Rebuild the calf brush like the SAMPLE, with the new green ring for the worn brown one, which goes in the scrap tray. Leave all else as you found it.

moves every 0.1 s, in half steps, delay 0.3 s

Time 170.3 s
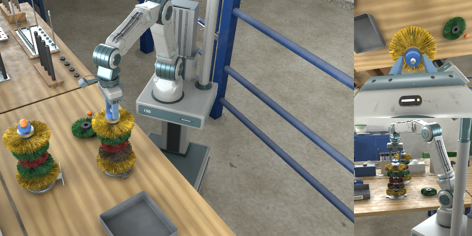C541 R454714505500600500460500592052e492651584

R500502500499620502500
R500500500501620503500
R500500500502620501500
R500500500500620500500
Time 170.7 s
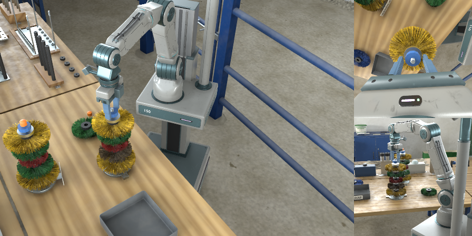C541 R454714505500600500545500589052e494652583

R499500502500620500500e518502491
R499500502500620500500
R501500498502620501500
R500500500502620501500
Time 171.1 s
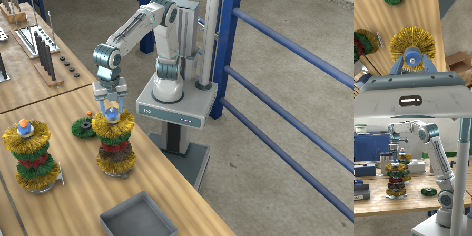C541 R454714505500600500597500524052e496652582

R500500500502620501500
R500500500500620500500
R498500499500620500500
R499500502502620501500
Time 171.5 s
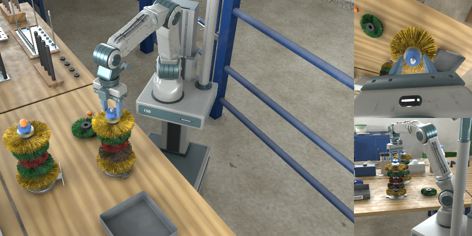C541 R454714505500600500581500441052e499652580

R500500500502620501500e522506486
R500500500501620503500
R500500500501620503500
R500500500500620500500
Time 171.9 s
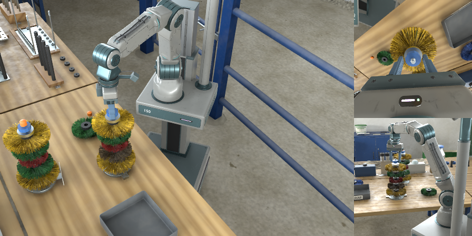C541 R454714505500600500506500400052e502653578

R500500500500620500500
R500502500499620502500e525512481
R500500500501612503500
R500500500500572500500
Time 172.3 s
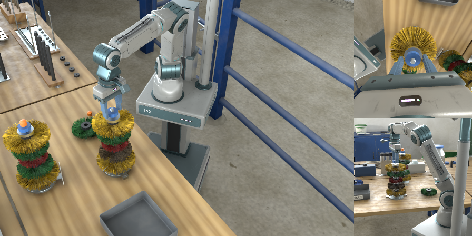C541 R454714505500600500428500431052e506655575

R498500499500528500500
R497500501
hold
R500500500500498500460
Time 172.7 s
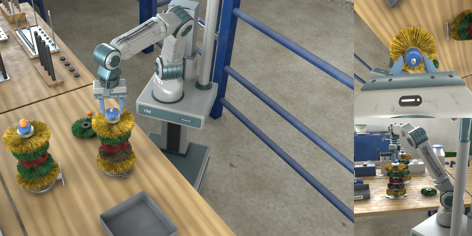C541 R454714504500600500401500489052e511657572

R499500502500500500460
R500500500500500500490
R500500500500500500490
R500500500500492500490
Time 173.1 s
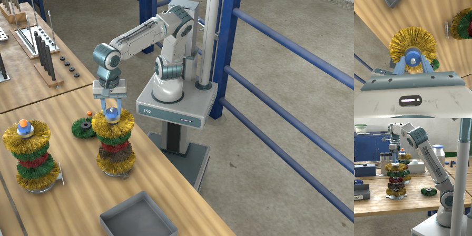C541 R454714505500600500401500489040e511657571

R500500500500452500500
R499500502500406500500
R500500500499384497500
R500500500499380497500
